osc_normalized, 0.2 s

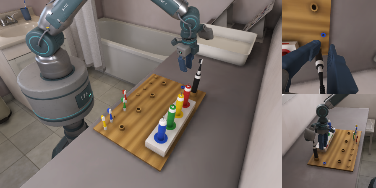R 684 185 157, 12 20 -97, 51 83 24, 23. Camera 667 -602 616, -21 73 -65, 96 28 0

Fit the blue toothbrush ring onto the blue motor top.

[0.008, 0.068, -0.252, -0.005, -0.003, -0.010, 0.48]
